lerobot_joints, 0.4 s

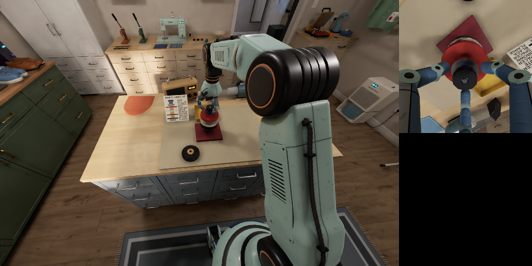R joints -9 31 72 -1 71 -14, 571 91 216, 0 0 -100, 92 39 0, 55, tips 0 -36 146, 31 18 147, -31 18 147. Torso joints 300. Base. Head -6 51. Camera 46 202 667, 62 -7 -78, -11 -99 0
{"j1.pos": -9.1, "j2.pos": 31.0, "j3.pos": 72.0, "j4.pos": -0.9, "j5.pos": 71.0, "j6.pos": -13.6, "grip.pos": 39, "thumb_x.pos": 0.0, "thumb_y.pos": -35.7, "thumb_z.pos": 146.3, "index_x.pos": 30.8, "index_y.pos": 17.9, "index_z.pos": 146.6, "middle_x.pos": -30.9, "middle_y.pos": 17.8, "middle_z.pos": 146.6, "t1.pos": 300.0, "forward.pos": 0.0, "left.pos": 0.0, "turn_left.pos": 0.0, "pan.pos": -6.3, "tilt.pos": 51.1}

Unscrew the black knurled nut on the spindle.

{"j1.pos": -9.1, "j2.pos": 31.0, "j3.pos": 72.0, "j4.pos": -0.8, "j5.pos": 71.0, "j6.pos": -13.7, "grip.pos": 32, "thumb_x.pos": 0.0, "thumb_y.pos": -31.7, "thumb_z.pos": 146.3, "index_x.pos": 26.8, "index_y.pos": 14.9, "index_z.pos": 146.6, "middle_x.pos": -26.9, "middle_y.pos": 14.8, "middle_z.pos": 146.6, "t1.pos": 300.0, "forward.pos": -0.2, "left.pos": -0.1, "turn_left.pos": 0.0, "pan.pos": -6.3, "tilt.pos": 51.1}
